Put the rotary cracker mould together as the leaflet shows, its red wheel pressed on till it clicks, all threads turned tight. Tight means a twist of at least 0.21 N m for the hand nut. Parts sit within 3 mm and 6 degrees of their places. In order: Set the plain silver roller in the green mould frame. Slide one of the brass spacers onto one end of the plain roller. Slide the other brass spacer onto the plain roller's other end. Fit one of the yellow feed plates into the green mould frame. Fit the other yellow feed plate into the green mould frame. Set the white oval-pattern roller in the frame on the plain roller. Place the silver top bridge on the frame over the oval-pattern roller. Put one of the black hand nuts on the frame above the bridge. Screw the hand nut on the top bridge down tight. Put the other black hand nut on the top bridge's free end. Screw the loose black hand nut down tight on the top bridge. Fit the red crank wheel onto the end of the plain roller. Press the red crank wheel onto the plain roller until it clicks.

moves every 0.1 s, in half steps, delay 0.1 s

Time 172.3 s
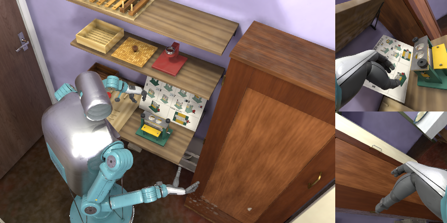C551 R549839434549487586585531457096t515488623i521606624m504606625e433849388 L469834549524597511409526468033t516477624i521429626m504429625e386841554

B497507579
B497507579
B498506578
B498506575
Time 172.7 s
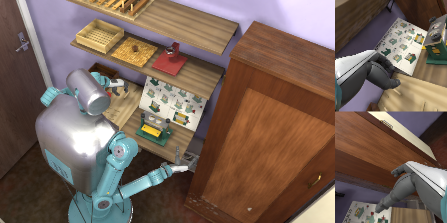C551 R547839465529486595592531476096t515488623i521606624m504606625e445849396 L444834559521597516418526449033t516477624i521429626m504429625e359841545

B498506571
B498506567
B498505561
B498504555
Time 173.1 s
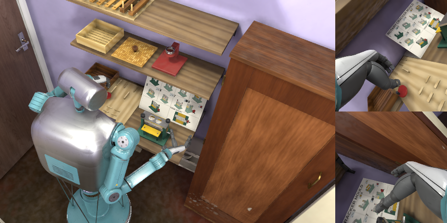C551 R538839493509487599595531495096t515488623i521606624m504606625e453849404 L418834564517597520430526433033t516477624i521429626m504429625e337841533

B499504548
B499504540
B499503531
B499502522
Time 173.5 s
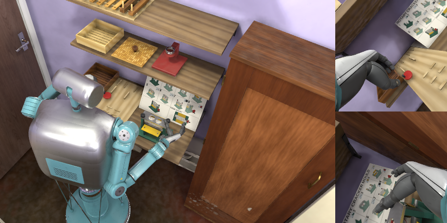C551 R529839510496487599595531508096t515488623i521606624m504606625e457849410 L400834564514597522440526424033t516477624i521429626m504429625e326841523

B500501513
hold
hold
hold
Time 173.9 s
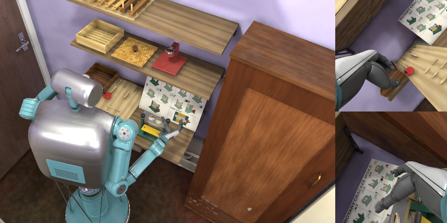C551 R529839512494487599594531510096t515488623i521606624m504606625e458849411 L399834564513597522441526424033t516477624i521429626m504429625e324841521

hold
hold
R484488510501490489500t500501500i500499500m500499500e535486471 L472514516505488496500
R467476522499480477500t500506501i500494501m500493500e564474451 L445528531512476492500
R454474526499476471500t500511501i500489501m500488500 L430542536516470490500
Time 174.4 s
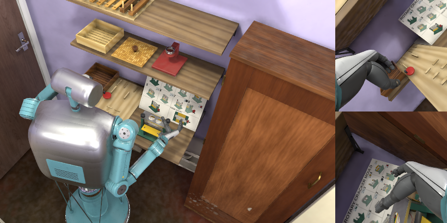C551 R526838513489487599595526514096t515489623i521604625m504606625e464847406 L395836567514596525446529421033t516477624i521429626m504429625e319842515

R450478526500474470500t500513501i500487501m500488500 L429550539518468490500
R450484527500474470500t500506500i500495500m500495500 L431562540518466490500
R450488527499474471500t500505500i500496500m500495500 L438566536518468490500
R448492526499474471500t500510501i500494501m500496500 L452564527516472492500
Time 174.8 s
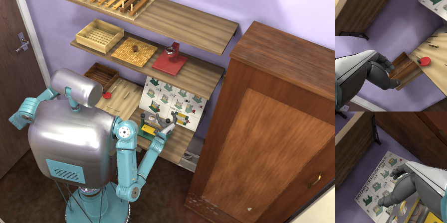C551 R515833519469492595595506532077t515501624i521593626m504594625e479841400 L380847575513591540468542415033t516477624i521429626m504429625e311846497

R446494527499474471500t500502500i500499500m500498500 L466556518515476493500
R448496528499474471500t500507500i500497500m500498500 L484536510
R448496528500474470500t500496499i500502499m500499500 L495514504502494499500
R446496529501474472500 L500502500500498500500
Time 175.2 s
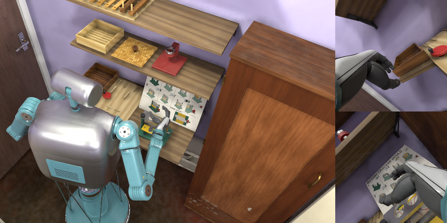C551 R503832524451502587586486549067t515508625i521589626m504590625e494836401 L374856579511587549481550415033t516477624i521429626m504429625e313850488

R446498529499474473500t500496500 L500500500
R446500529499474471500
R446500529499474471500
R447502531499474471500
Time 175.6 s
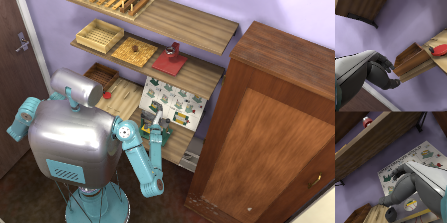C551 R491833530437514577571470564072t515503624i521591625m504590625e507834407 L374856579511587549482550415033t516477624i521429626m504429625e313850488

R447502531499474471500
R447504531500474470500
R447504531500474470500
R447506531499474471500
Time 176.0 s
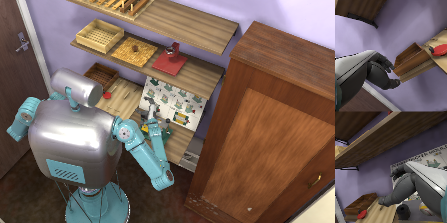C551 R478834536428530562547455576072t515504625i521591625m504590625e519833419 L374856579511587549482550415033t516477624i521429626m504429625e313850488

R447506531499474471500
R448506532499474471500
R448508534499474471500
R448508534499476471500
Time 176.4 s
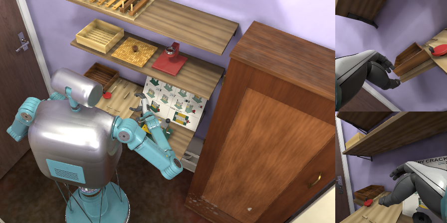C551 R468836542425545549524449583072t515504625i521591625m504590625e529830436 L374856579511587549482550415033t516477624i521429626m504429625e313850488

R446508533499476471500
R446510535499474471500
R448510534500474470500
R450512534505474471500
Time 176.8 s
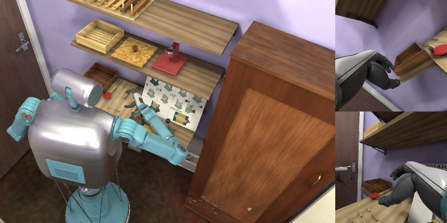C551 R457839549429561536498447585072t515504625i521591625m504590625e534825455 L374856579511587549482550415033t516477624i521429626m504429625e313850488

R450512534510476473500
R453512535514478474500
R453514535514478474500
R451516536514478472500e479490577
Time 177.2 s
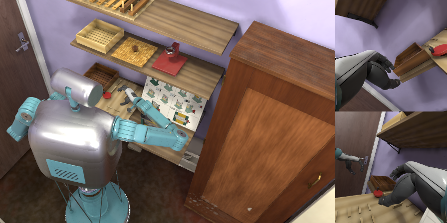C551 R445843556438573529470444577072t515504625i521591625m504590625e533822472 L374856579511587549482550415033t516477624i521429626m504429625e313850488

R450518538513478470500e476488578
R450518540511478469500e471480582
R453520541506478468500e467472583
R455522543502478470500
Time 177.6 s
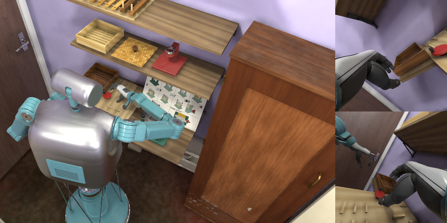C551 R437846564449582527449446567072t515504625i521591625m504590625e527818489 L374856579511587549482550415033t516477624i521429626m504429625e313850488

R456522544500480468500
R460522545497480467500
R463524546494480468500
R467524545492480469500
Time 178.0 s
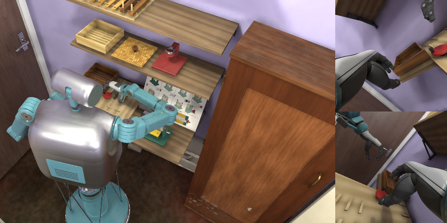C551 R428852573466592519428461558072t515504625i521591625m504590625e515810506 L374856579511587549482550415033t516477624i521429626m504429625e313850488

R469524544489482468500
R473524545489482468500
R475524544487480468500
R480524541487482473500
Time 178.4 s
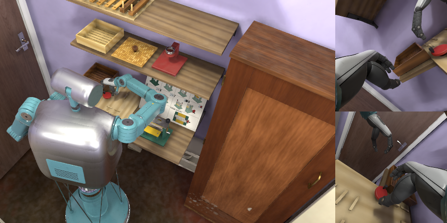C551 R423858582486599508414484549072t515504625i521591625m504590625e498806518 L374856579511587549482550415033t516477624i521429626m504429625e313850488

R484520535488486477500
R493512522493492485500
hold
hold
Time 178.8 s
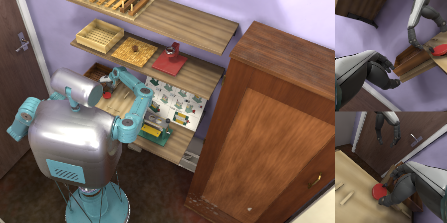C551 R420861587500600499409500541072t515504625i521591625m504590625e485804523 L374856579511587549482550415033t516477624i521429626m504429625e313850488

hold
L500500500
hold
hold
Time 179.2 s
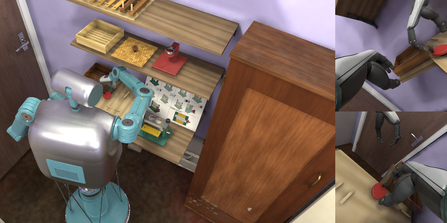C551 R420861587500600500409500541072t515504625i521591625m504590625e486804523 L374856579511587549482550415033t516477624i521429626m504429625e313850488

hold
hold
R500526500
R499548498
R499556498499498498500
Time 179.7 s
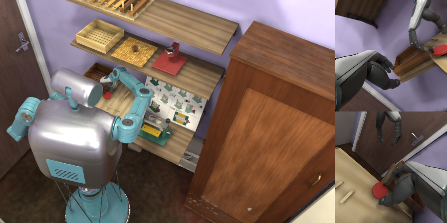C551 R421868587500600500409500541072t515504625i521591625m504590625e484807522 L374856579511587549482550415033t516477624i521429626m504429625e313850488

R500548500
R500538500
R500528500
R500516500
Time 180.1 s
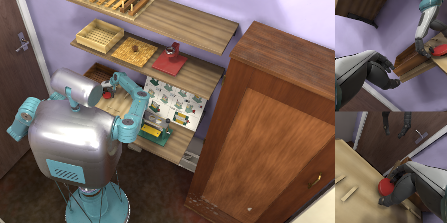C551 R421874587500600500409501540072t515504625i521591625m504590625e481811521 L374856579511587549482550415033t516477624i521429626m504429625e313850488

R500506500
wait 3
Rt500504500i500494500m500495500 Lt499495500i500506500m500505500
hold
Rt500504500i500494500m500495500 Lt500495500i500506500m500505500
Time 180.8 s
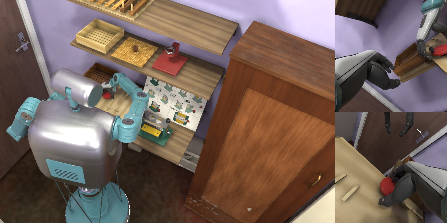C551 R421875587501600500409501541067t515505625i521588625m504587625e481812521 L374856579511587549482550415029t515475624i521432626m504432625e313850488

Rt500504500i500494500m500495500 Lt500495500i500506500m500505500
Rt500504500i500494500m500495500 Lt500496500i500506500m500505500
Rt500504500i500495500m500495500 Lt500496500i500507500m500505500
Rt500504500i500495500m500495500 Lt500496500i500507500m500505500
